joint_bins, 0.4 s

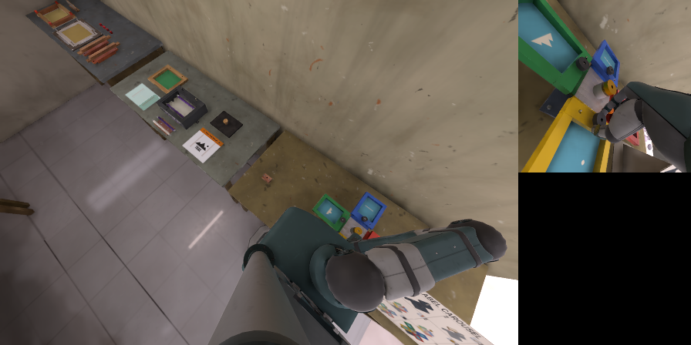R joints 35 88 132 -80 -25, 276 -151 946, -7 -27 -96, 97 -26 0, 11, tips 15 28 124, 15 65 125, 7 45 63. Torso joints 988. Base. Camera -18 210 1913, 27 24 -93, 66 -75 0

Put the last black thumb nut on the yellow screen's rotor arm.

130 126 128 131 128 0 128 128 128 128 128 128 128 128 128 128 128 128 128
